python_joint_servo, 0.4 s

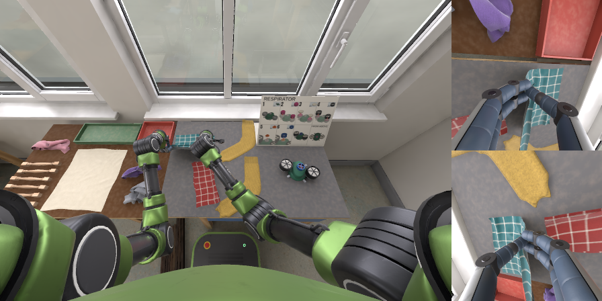R joints -40 18 89 -37 -63 -137, 590 93 873, 28 0 -96, -96 0 -28, 0, tips 0 -8 145, 12 1 146, -12 2 147. L joints 14 3 109 14 -57 164, 592 315 872, 29 0 -96, 96 -1 29, 0, tips 0 7 144, 12 -2 145, -12 -3 146. Torso joints 606. Base. Head 0 57. Camera 103 2 1599, 54 0 -84, 0 -100 0
right.servo_j([-0.693, 0.316, 1.554, -0.638, -1.108, -2.387])
right.gripper.move(0.000)
right.move_thumb(0.000, -0.008, 0.145)
right.move_index(0.012, 0.001, 0.146)
right.move_middle(-0.012, 0.002, 0.147)
left.servo_j([0.245, 0.054, 1.896, 0.251, -0.990, 2.862])
left.gripper.move(0.000)
left.move_thumb(0.000, 0.007, 0.144)
left.move_index(0.012, -0.002, 0.145)
left.move_middle(-0.012, -0.003, 0.146)
torso.move(0.606)
base.move(0.000, 0.000, 0.000)
head.move(0.002, 0.999)

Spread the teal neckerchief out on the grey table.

right.servo_j([-0.698, 0.307, 1.558, -0.638, -1.111, -2.382])
right.move_thumb(0.000, 0.013, 0.134)
right.move_index(0.012, -0.014, 0.138)
right.move_middle(-0.012, -0.016, 0.138)
left.servo_j([0.246, 0.046, 1.898, 0.251, -0.994, 2.862])
left.gripper.move(0.001)
left.move_thumb(0.000, -0.011, 0.134)
left.move_index(0.012, 0.011, 0.138)
left.move_middle(-0.012, 0.013, 0.137)
